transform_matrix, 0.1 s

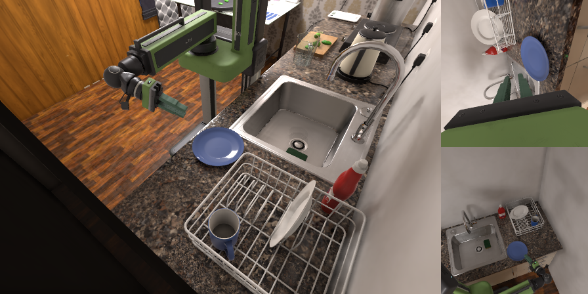R 499 274 1063, -28 90 -35, 5 -35 -94, 21. Camera 901 735 1558, -53 -39 -76, -59 81 -1
matrix: 0.958 0.046 -0.282 0.499 0.280 -0.347 0.895 0.274 -0.057 -0.937 -0.345 1.063; gripper: 0.021

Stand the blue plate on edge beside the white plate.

matrix: 0.958 0.045 -0.282 0.499 0.280 -0.346 0.895 0.274 -0.057 -0.937 -0.345 1.035
